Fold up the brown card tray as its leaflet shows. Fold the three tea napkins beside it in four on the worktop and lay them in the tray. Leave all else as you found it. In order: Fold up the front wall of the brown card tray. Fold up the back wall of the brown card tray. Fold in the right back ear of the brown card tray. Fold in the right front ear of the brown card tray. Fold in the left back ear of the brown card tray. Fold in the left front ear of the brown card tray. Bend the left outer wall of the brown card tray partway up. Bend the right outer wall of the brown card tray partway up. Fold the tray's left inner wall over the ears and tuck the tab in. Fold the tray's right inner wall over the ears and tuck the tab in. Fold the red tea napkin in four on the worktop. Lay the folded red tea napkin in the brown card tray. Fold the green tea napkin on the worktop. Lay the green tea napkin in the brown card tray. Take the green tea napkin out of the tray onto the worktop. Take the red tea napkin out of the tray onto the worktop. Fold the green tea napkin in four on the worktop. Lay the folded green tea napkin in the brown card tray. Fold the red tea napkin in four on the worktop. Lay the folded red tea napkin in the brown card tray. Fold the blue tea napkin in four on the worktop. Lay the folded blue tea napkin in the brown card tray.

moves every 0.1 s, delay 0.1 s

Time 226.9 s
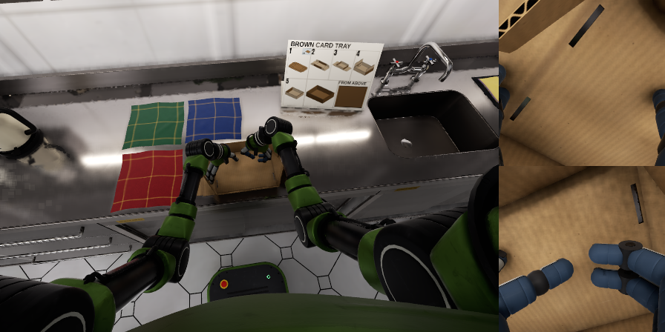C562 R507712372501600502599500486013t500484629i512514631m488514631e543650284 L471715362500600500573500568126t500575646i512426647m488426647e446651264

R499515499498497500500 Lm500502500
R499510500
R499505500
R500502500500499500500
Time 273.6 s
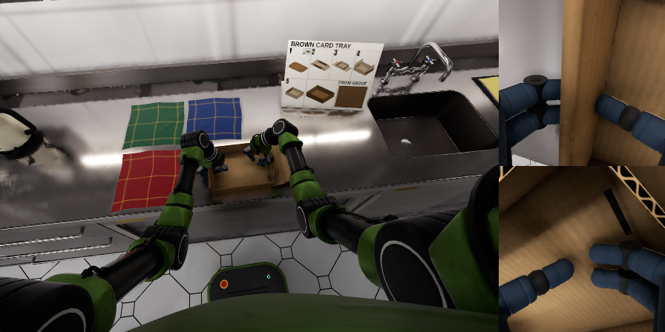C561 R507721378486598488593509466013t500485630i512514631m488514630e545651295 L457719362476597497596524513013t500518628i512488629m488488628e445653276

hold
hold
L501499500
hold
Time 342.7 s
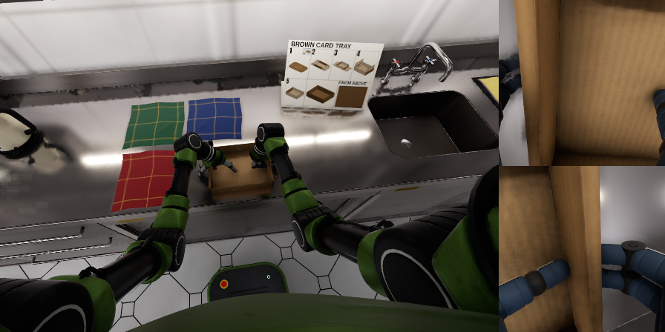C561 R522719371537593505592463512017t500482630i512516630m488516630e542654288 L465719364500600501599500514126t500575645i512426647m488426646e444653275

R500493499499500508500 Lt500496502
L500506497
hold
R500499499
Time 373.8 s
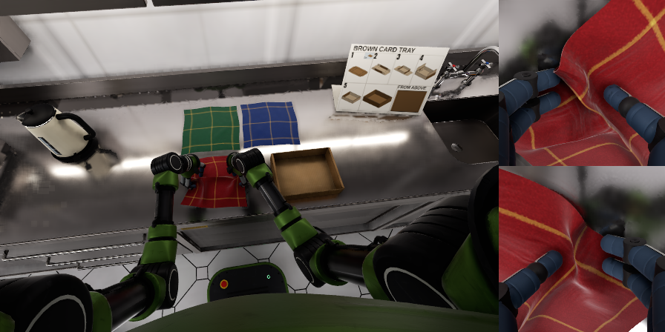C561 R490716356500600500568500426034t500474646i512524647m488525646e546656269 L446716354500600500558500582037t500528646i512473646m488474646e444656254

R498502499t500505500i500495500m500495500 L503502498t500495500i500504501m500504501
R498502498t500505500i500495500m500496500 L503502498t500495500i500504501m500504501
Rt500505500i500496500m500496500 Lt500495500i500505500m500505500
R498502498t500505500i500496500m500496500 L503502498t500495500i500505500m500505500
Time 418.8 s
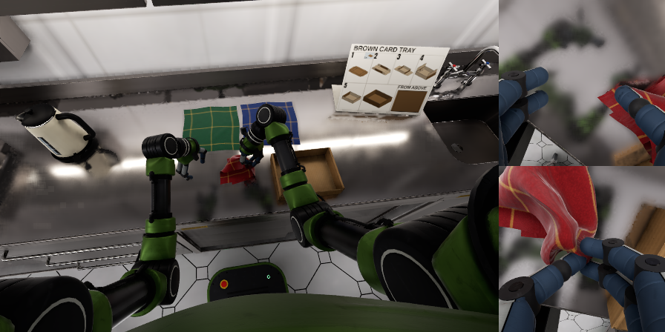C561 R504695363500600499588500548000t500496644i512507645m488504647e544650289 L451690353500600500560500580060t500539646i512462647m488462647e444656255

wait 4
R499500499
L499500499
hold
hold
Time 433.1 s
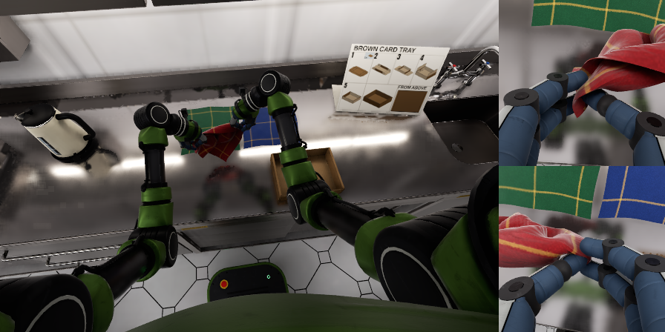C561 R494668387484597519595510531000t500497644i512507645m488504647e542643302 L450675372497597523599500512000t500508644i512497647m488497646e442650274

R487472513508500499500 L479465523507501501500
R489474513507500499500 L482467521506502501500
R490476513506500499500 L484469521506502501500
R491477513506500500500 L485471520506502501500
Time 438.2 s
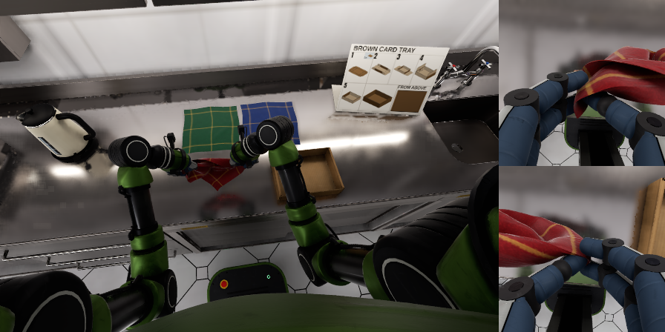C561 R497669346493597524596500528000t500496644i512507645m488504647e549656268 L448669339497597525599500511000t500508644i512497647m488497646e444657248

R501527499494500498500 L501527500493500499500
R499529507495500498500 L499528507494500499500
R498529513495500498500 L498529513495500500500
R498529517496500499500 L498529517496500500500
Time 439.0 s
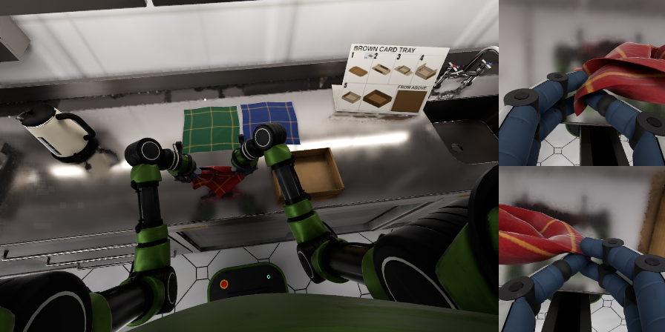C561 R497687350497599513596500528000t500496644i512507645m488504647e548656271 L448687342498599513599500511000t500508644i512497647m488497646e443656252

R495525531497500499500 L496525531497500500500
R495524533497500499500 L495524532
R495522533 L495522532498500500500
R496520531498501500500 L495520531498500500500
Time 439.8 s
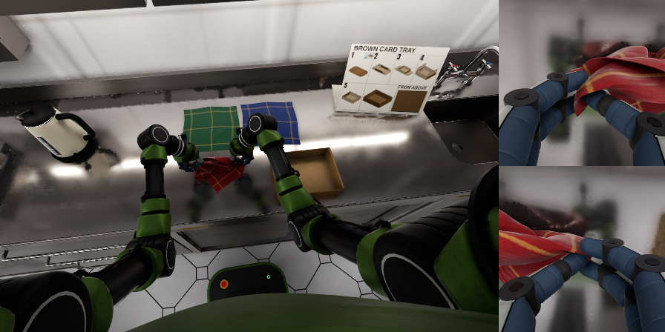C561 R494701368498600507596500528000t500496644i512507645m488504647e542650288 L445701361499600506599500511000t500508644i512497647m488497646e441652270

R497512522499500499500 L497513521499500500500m500522487
R497511520 L497511520
R497510519 L497510519499500500500
R498510517499500500500 L498509518
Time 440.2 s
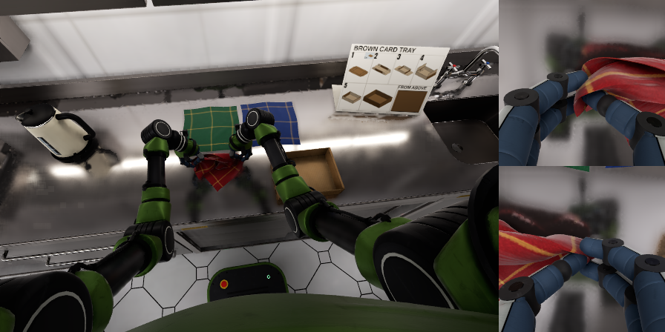C561 R493706375499600505596500528000t500496644i512507645m488504647e540646296 L444706368499600505599500511000t500508644i512497647m488497646e440648278

R498509517 L498509517
R498508516 L498508516
R498507516 L498507516499500500500
R498506515500500500500 L498507514
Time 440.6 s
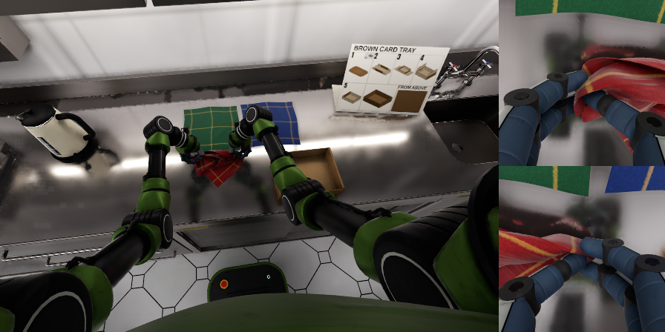C561 R492709381499600504596500528000t500496644i512507645m488504647e538643302 L443709374499600504599500511000t500508644i512497647m488497646e439645284

R499504510 L499504511
R499502505
R500500501
hold
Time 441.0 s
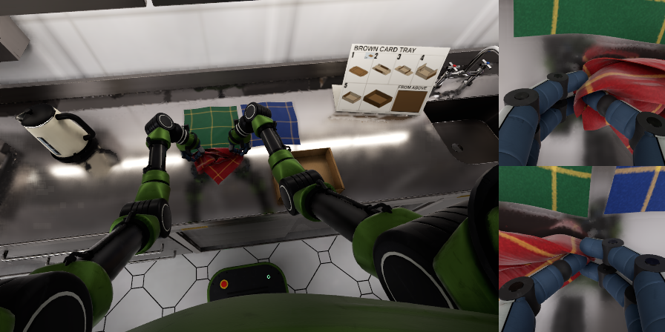C561 R492708381499600503596500527000t500496644i512507645m488504647e536636302 L442708374499600503600500510000t500508644i512497647m488497646e437639286

hold
hold
Li500524486m500521488
L500499499t500486491i500512492m500509493
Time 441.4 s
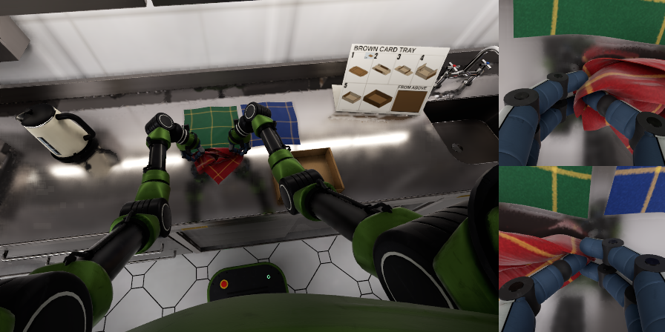C561 R492711385499600504596500528000t500496644i512507645m488504647e537639307 L442711378499600503599500511000t500508644i512497647m488497646e438642289

Lt500510500i500487499m500485500
Lt500524502i500472500m500474501
Lt500531503i500473500m500467501
L499498498t500522502i500477500m500477501
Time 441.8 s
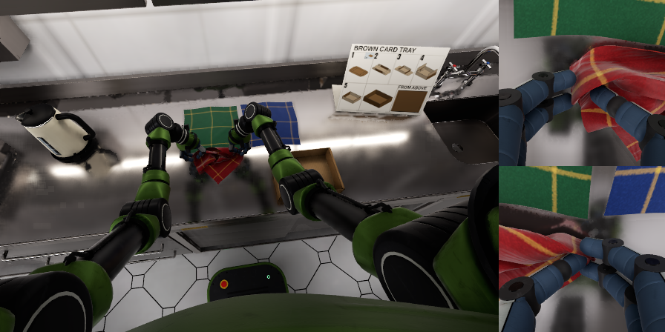C561 R492708381499600504596500527000t500496644i512507645m488504647e536636303 L442708374499600503599500510025t500522645i512480647m488480647e437639286

L499497498t500510500i500488500m500489500
L498496499i500494500
L498495499
L498493499
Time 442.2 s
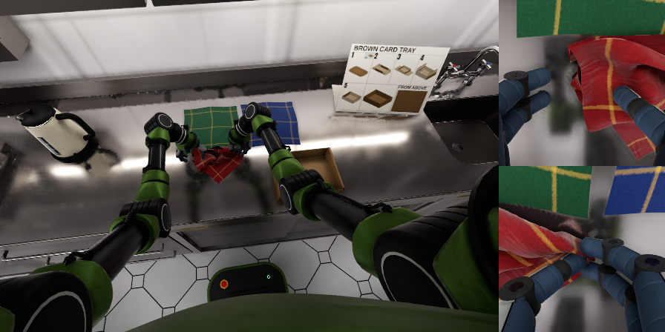C561 R492711385499600504596500528000t500496644i512507645m488504647e537639307 L442710378499600503599500511056t500537645i512464647m488464647e438642289

L498490498
L498486498
L499480497500498499500
L499476496499497499500
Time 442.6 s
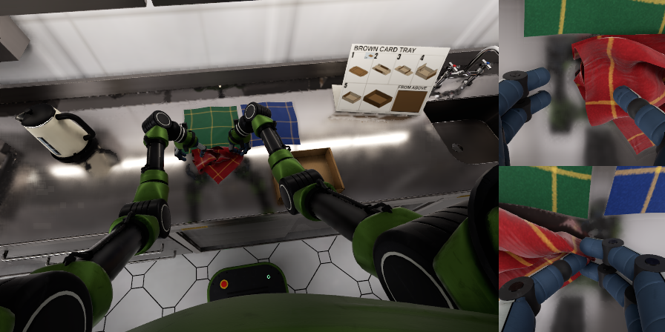C561 R492708381499600504596500527000t500496644i512507645m488504647e536636303 L441704374499600503599500510056t500538645i512464647m488464647e437639285

L501474494498495499500
L501474493498494500500
L502477491498493500500
L502481490499492500500
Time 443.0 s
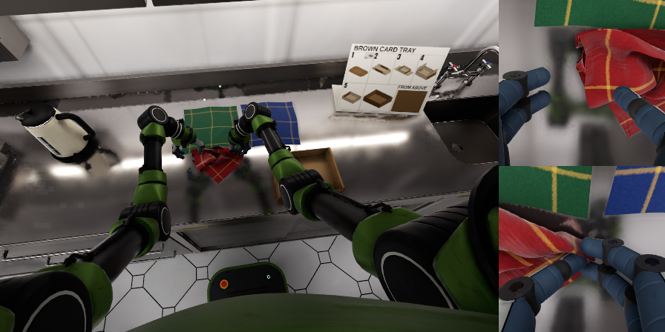C561 R492711385499600504596500528000t500496644i512507645m488504647e537639307 L441700376500600501599500516056t500538645i512464647m488464647e438643287

L504487488499491500500
L506491487499490500500
L512494484500488500500
L518496481500486500500
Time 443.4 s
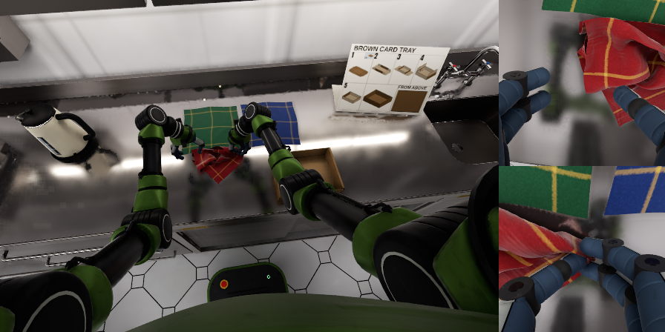C561 R492711385499600504596500528000t500496644i512507645m488504647e537639307 L442696373500600500597500526056t500538645i512464647m488464647e438645283

L525497478500484500500
L529497476500483500500
L532498476500482500500
L534498477500482500500
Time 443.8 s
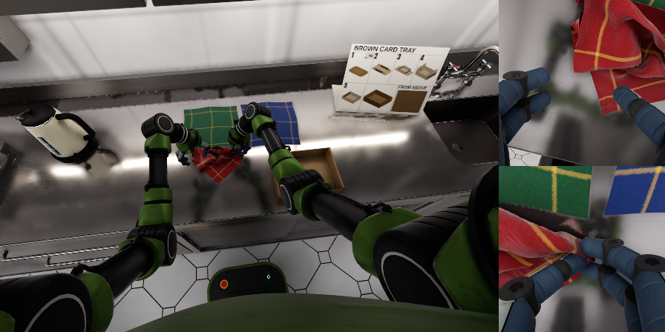C561 R492711385499600504596500528000t500496644i512507645m488504647e537639307 L449695367500600500591500542056t500538645i512464647m488464647e442650275

L533498479500483500500
L531498483500484500500
L527499487500486499500
L523500492500488499500
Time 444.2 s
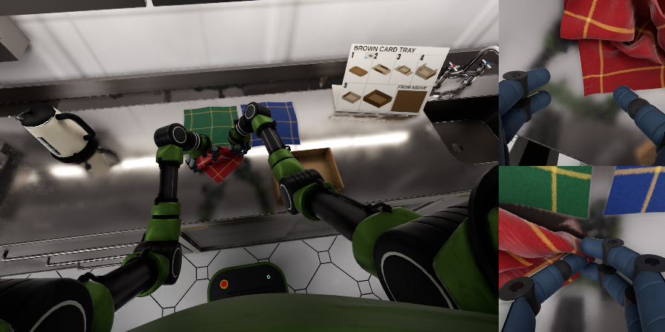C561 R492711385499600504596500528000t500496644i512507645m488504647e537639307 L459694361500600500582500558056t500538645i512464647m488464647e445653266

L519502495500490500500
L517503498500491500500
L515505499500491500500
L514507499500492500500
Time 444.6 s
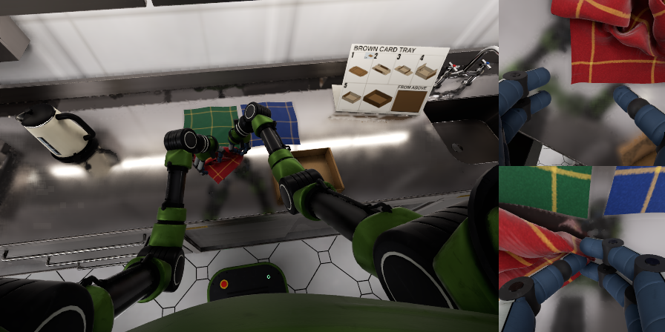C561 R492711385499600504596500528000t500496644i512507645m488504647e537639307 L465695360500600500575500566056t500538645i512464647m488464647e447654263

L513509498500492500500
L512510499500493501500
L511511499500494500500
L510511500500495500500
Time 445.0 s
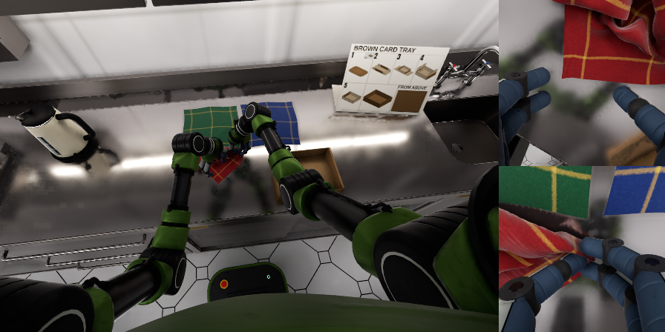C561 R492711385499600504596500528000t500496644i512507645m488504647e537639307 L469698359500600500569501573056t500538645i512464647m488464647e448654262

L507508500
hold
hold
hold
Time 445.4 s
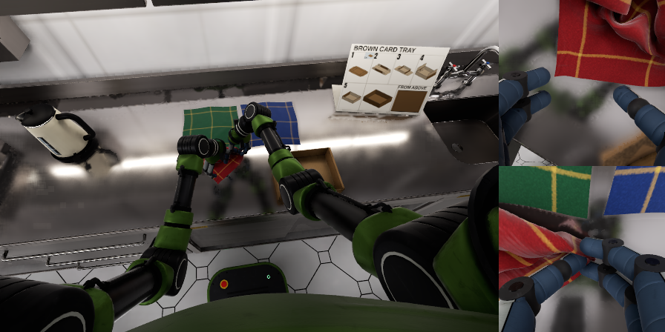C561 R492711385499600504596500528000t500496644i512507645m488504647e536639307 L471701360500600499566501575056t500538645i512464647m488464647e448654261

R500499499
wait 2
R501499499499500501500 L501502499
R501498500499500502500 L501505500500501501500
R502498500499500504500 L501508500
R502498501499500505500 L502510501501502501500
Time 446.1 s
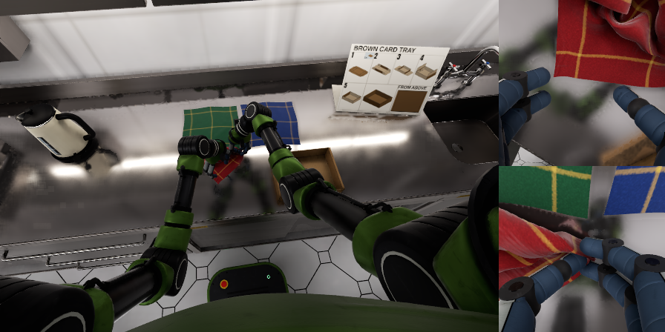C561 R492711386498600503596501528000t500496644i512507645m488504647e537639308 L472702360500600499566501575056t500538645i512464647m488464647e448654261

R503498501498500506500 L502512501501502500500
R503497501498500507500 L502514501
R503497501498500508500 L501515501500502500500
R503497501498500508500 L501516501
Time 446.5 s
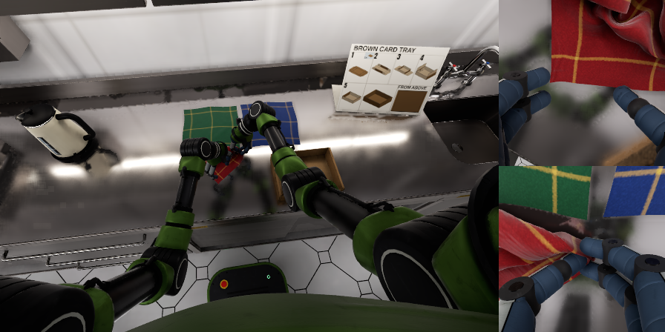C561 R492710386491600501596508528000t500496644i512507645m488504647e538638309 L472706360499600500568501573056t500538645i512464647m488464647e449654262

R503497501498500508500 L501515500
R503497501498500508500 L502515500500501500500
R502497501498500507500 L502514500
R502498500498500506500 L501513500
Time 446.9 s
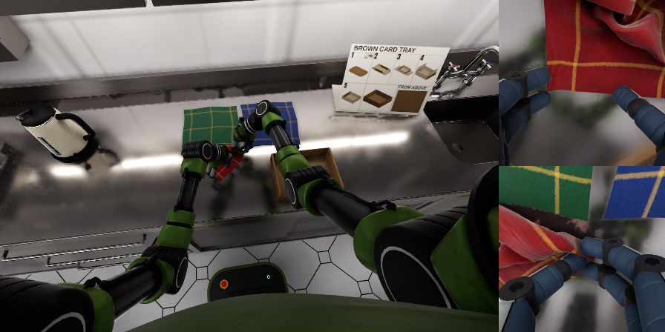C561 R493710387483599499595517528000t500497644i512507645m488504647e540638310 L472711361499600500569501572056t500538645i512464647m488464647e449654262

R502498500498500506500 L501511500500501500500
R502498499498500505500 L500510500
hold
L500503499
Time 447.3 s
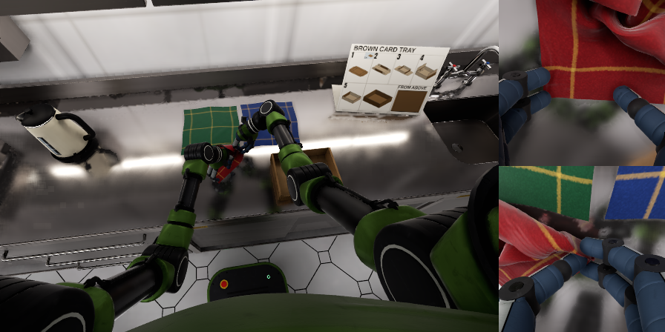C561 R493710387477597496593523527000t500497644i512507645m488504647e541637312 L473714361499600500570501572056t500538645i512464647m488464647e449654263

hold
R500499499
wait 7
L500500499
L500501499
L500502499
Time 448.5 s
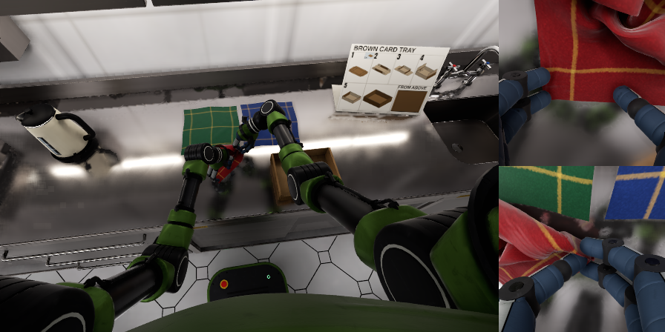C561 R493709387476597496593524527000t500497644i512507645m488504647e541636312 L473715361499600500570501572056t500538645i512464647m488464647e449654263

L500503499
L500503499
L500503499
L500504499
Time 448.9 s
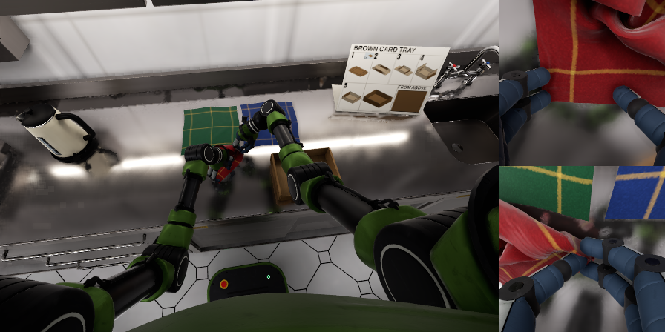C561 R493709387476597496593524527000t500497644i512507645m488504647e541636312 L473716361499600500570501572056t500537645i512464647m488464647e449654263

hold
Lt500500501
hold
Li500501500
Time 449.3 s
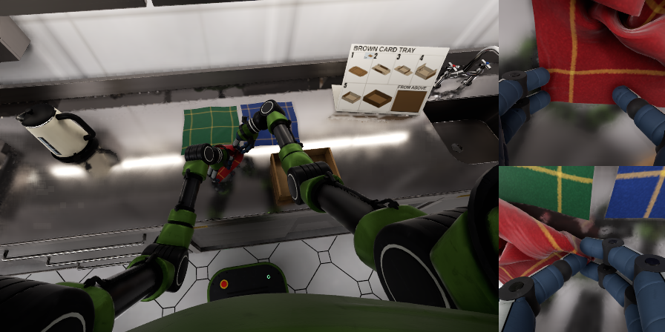C561 R493709387476597496593524527000t500497644i512507645m488504647e541636313 L473716362499600500570500572055t500536645i512464647m488464647e449654264

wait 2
L499503498t500495500i500505500m500505500
hold
Lt500495500i500505500m500505500
L499502497t500495500i500505500m500505500
Lt500495500i500505500m500505500
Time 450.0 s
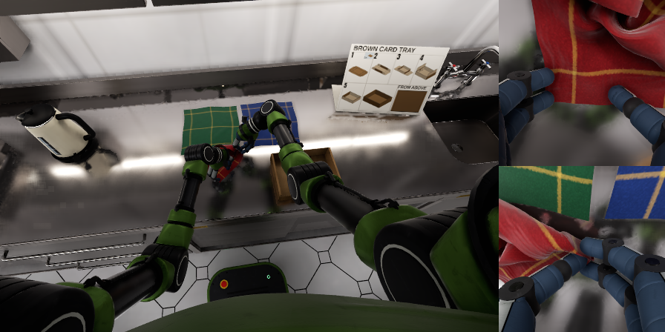C561 R493709387476597496593524527000t500497644i512507645m488504647e541636313 L473716362499600500570500572047t500532645i512468647m488468646e449654264

Lt500495500i500505500m500505500
Lt500495500i500505500m500505500
L500502498t500495500i500505500m500505500
Lt500495500i500505500m500505500
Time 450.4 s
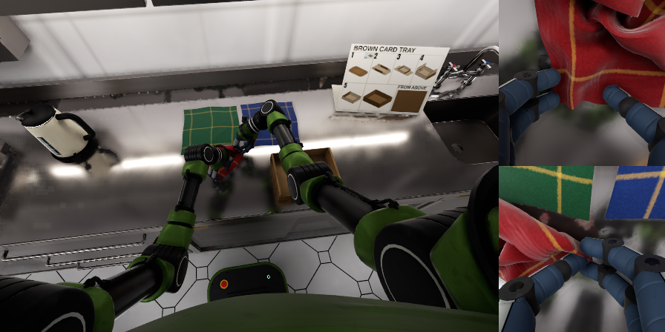C561 R493709387476597496593524527000t500497644i512507645m488504647e541636312 L473716362499600500570500572037t500528645i512473646m488473646e449654263

L500503498t500495500i500505500m500505500
Lt500495500i500505500m500505500
Lt500496500i500505500m500505500
Ri500480490 Lt500496500i500505500m500504500
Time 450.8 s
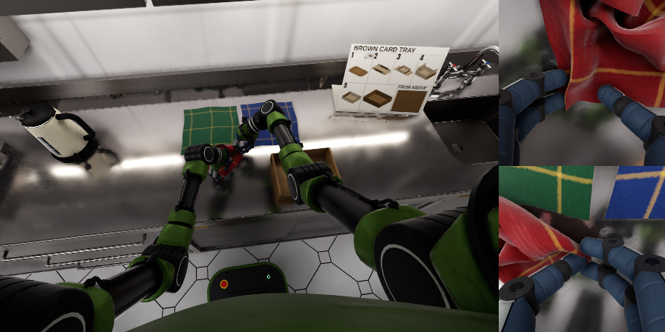C561 R493709387476597496593524527000t500497644i512507645m488504647e541636312 L473716362499600500570500572026t500522645i512479646m488479646e449654263

L499502498t500496500i500505500m500504500
Lt500496500i500505500m500504500
Lt500496500i500505500m500504500
L499503497t500496500i500505500m500504500
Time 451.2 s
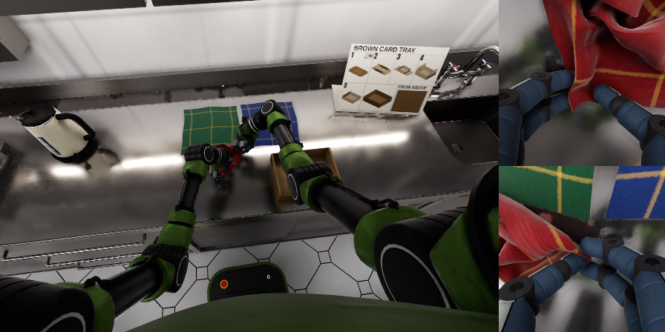C561 R493709387476597496593524527000t500497644i512507645m488504647e541636312 L473716362499600500570500572017t500519645i512485646m488484646e449654263

Lt500496500i500505500m500504500
L500503497t500496500i500505500m500504500
Lt500501500i500505500m500504500
Li500505500m500504500
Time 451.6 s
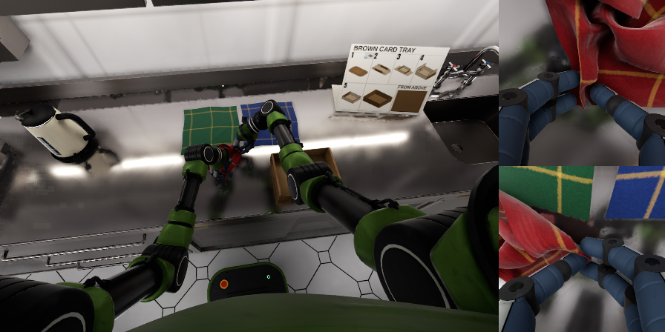C561 R493709387476597496593524527000t500497644i512507645m488504647e541636312 L473716362499600500570500572009t500516645i512491647m488489646e449654263

Li500505500m500504500
Li500505500m500505500
L500502498i500505500m500505500
Lt500501500m500505500
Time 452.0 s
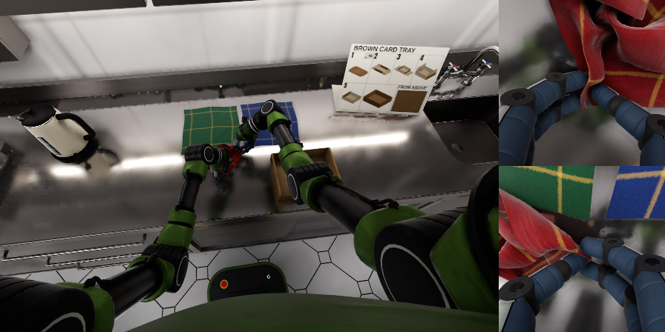C561 R493709387476597496593524527000t500497644i512507645m488504647e542636312 L473716362499600500570500572006t500518645i512496647m488493647e449654263

Lm500505500
L500503498500500500500t500493498i500505498m500504498
Lt500481493i500513493m500512493
L499502498t500472486i500520487m500519488
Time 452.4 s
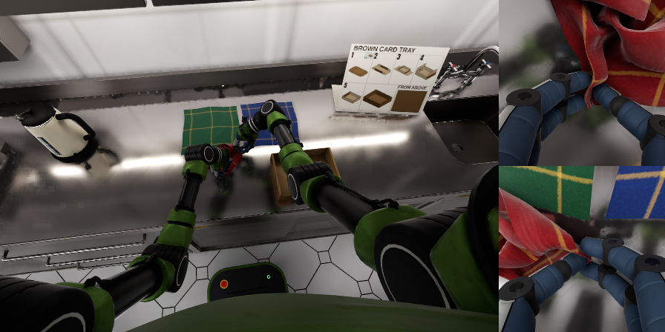C561 R493709387476597496593524527000t500497644i512507645m488504647e541636313 L473716362499600500570501572003t500519645i512499647m488498647e449654263

Lt500472485i500521487m500520488
hold
L500502498
hold
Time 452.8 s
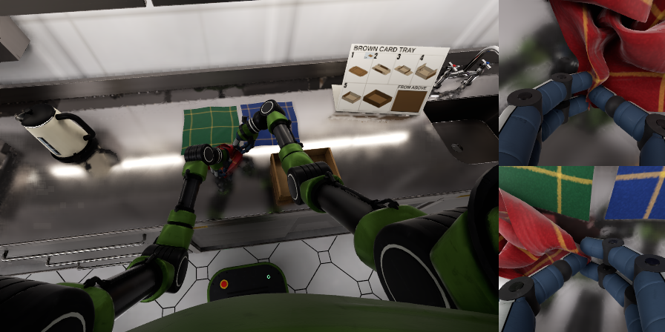C561 R493709387476597496593524527000t500497644i512507645m488504647e541636312 L473716362499600500570500572000t500514643i512501645m488501644e449654263

hold
L500502498
hold
hold
hold
hold
hold
hold
hold
L500503498
L500502498
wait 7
L500503498
hold
hold
R499495498501500500500 L498497498500501500500
R499491498 L497492499501502500500
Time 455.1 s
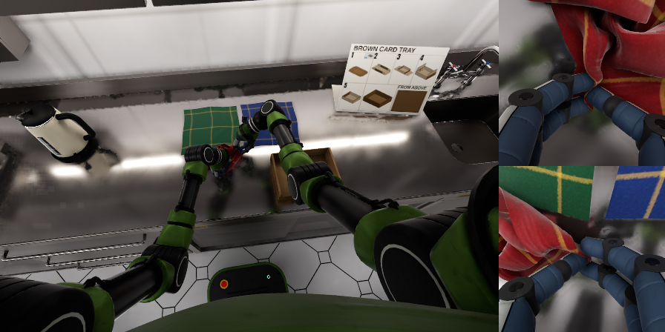C561 R493709387476597496593524527000t500497644i512507645m488504647e541636312 L473716362499600501570500572000t500512643i512502645m488502644e449654263

R498488497501499500500 L495487499501503500500
R498486496502499500500 L495482500502504501500
R498485495 L494481500502504501500
R498484495502499499500 L494479501503504501500
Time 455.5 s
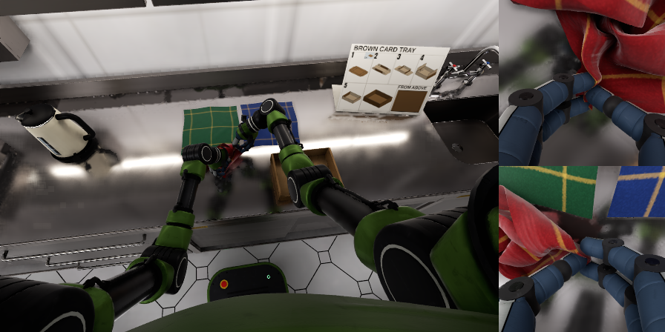C561 R493707387476597497593524528000t500497644i512507645m488504647e542638310 L472713361499600502571499570000t500512643i512502645m488502644e448654262

R497483496502499499500 L493479502503504501500
R497482497502499499500 L493477503503505501500
R496481497502499500500 L492476503503505501500
R496479498503499500500 L492475504503506501500
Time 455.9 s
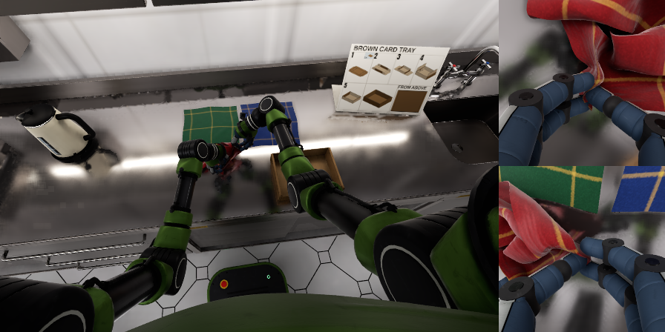C561 R492702386477597499593522529000t500497644i512507645m488504647e542640308 L470707362498600505574498567000t500512643i512502645m488502644e448654262

R496478498503500500500 L491473504504506501500
R496476497504500500500 L491472505504507501500
R496475497504500500500 L490470506505507501500
R495473498504501500500 L489469507505507501500
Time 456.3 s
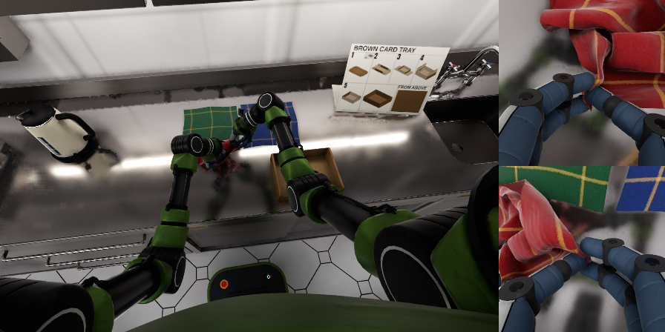C561 R491695385477597502593521531000t500497644i512507645m488504647e541641305 L467699364498600509579496562000t500512643i512502645m488502644e447654262

R495472500505501500500 L488468509506508501500
R494471501506501501500 L488467510506509502500
R494470503506501501500 L487466513506510502500
R493469504507501501500 L487465514507510502500
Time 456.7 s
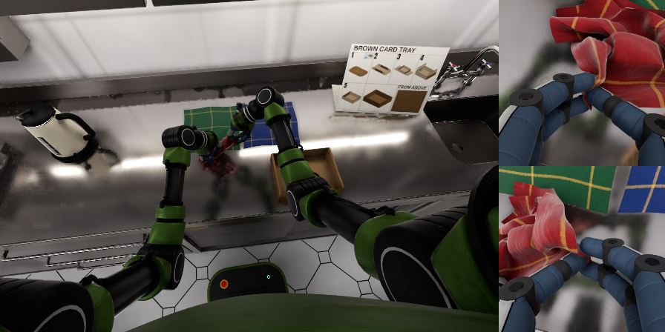C561 R489687386477597507593520531000t500497644i512507645m488504647e541642303 L463690367498599515583494555000t500512643i512502645m488502644e446654264

R493468505507501501500 L486465516507510502500
R492468506508501501500 L486465517508510502500t500477488
R492468507507502501500 L486465517507510502500
R492468508507502501500 L486465517507509501500m500517490
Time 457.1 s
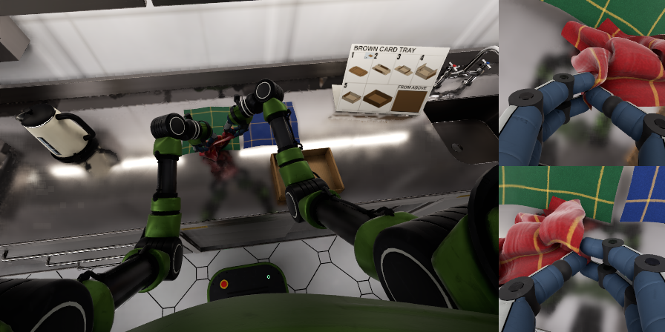C561 R487677388476596515593519531000t500497644i512507645m488504647e541643303 L459679372498597522589492545000t500512643i512503645m488502644e445652269

R493468508507501501500 L487465517507508501500
R493468507507501501500 L487467517507508501500
R493469507506501501500 L488468517506507501500
R493470507506502501500 L488469517506507501500
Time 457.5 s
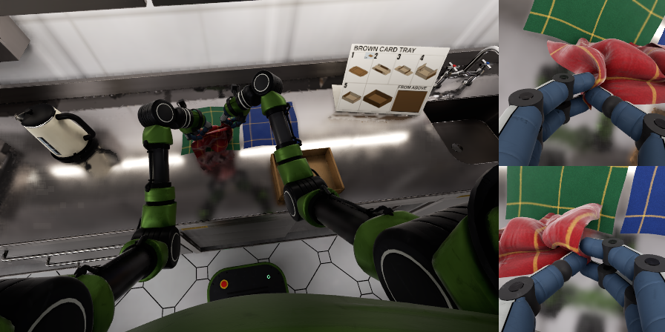C561 R485668391475594522594517531000t500497644i512507645m488504647e539642304 L455668378499595530593490536000t500511643i512502645m488501644e444650275

R494471508506502501500 L490470517505506500500
R494472508505502501500 L490472517505506500500
R494474508505502501500 L491474516505505500500
R494475508504501500500 L491475515505505500500
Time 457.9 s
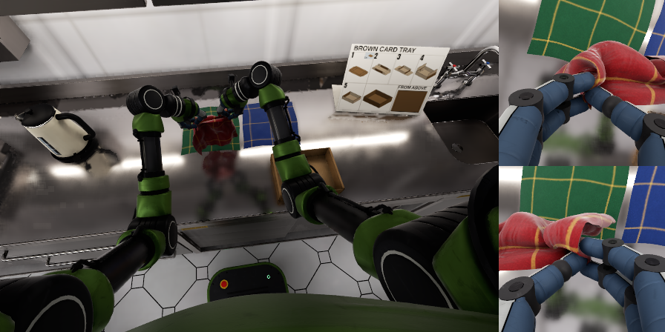C561 R483659393475593528594516530000t500497644i512507645m488504647e538640306 L452659384501594535595488528000t500511643i512503645m488501644e441647281

R495476508504502500500 L492476514504504500500
R495477508504502500500 L492477514504504500500
R496479507504502500500 L492479514503504500500
R496479507504501500500 L493480513503504500500
